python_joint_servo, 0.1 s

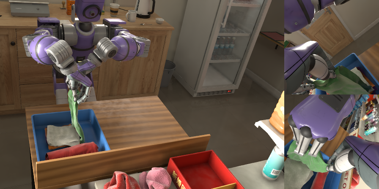R joints 135 23 -80 40 112 -94 -68, 644 -154 253, 8 -15 -99, 1 99 -15, 0, tips 15 40 125, 19 53 126, 4 49 126, -13 47 122. L joints 133 9 -81 68 114 -61 -34, 554 -151 253, 10 -15 -98, 1 99 -15, 0, tips 12 -37 125, 17 -50 125, 4 -52 126, -12 -47 122. Torso joints 337. Base. Camera 1634 -404 927, -75 41 -52, 39 91 16
right.servo_j([2.361, 0.394, -1.392, 0.700, 1.951, -1.646, -1.191])
right.gripper.move(0.000)
right.move_thumb(0.015, 0.040, 0.125)
right.move_index(0.019, 0.053, 0.126)
right.move_middle(0.004, 0.049, 0.126)
right.move_ring(-0.013, 0.047, 0.122)
left.servo_j([2.319, 0.154, -1.416, 1.193, 1.994, -1.066, -0.590])
left.gripper.move(0.000)
left.move_thumb(0.012, -0.037, 0.125)
left.move_index(0.017, -0.050, 0.125)
left.move_middle(0.004, -0.052, 0.126)
left.move_ring(-0.012, -0.047, 0.122)
torso.move(0.337)
base.move(0.000, 0.000, 0.000)

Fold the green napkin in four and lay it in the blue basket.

right.servo_j([2.378, 0.370, -1.380, 0.681, 1.953, -1.652, -1.177])
right.move_thumb(0.017, 0.063, 0.116)
right.move_index(0.019, 0.038, 0.121)
right.move_middle(0.005, 0.041, 0.122)
right.move_ring(-0.013, 0.047, 0.121)
left.servo_j([2.340, 0.170, -1.405, 1.196, 2.000, -1.097, -0.590])
left.move_thumb(0.017, -0.063, 0.115)
left.move_index(0.019, -0.036, 0.120)
left.move_middle(0.005, -0.044, 0.122)
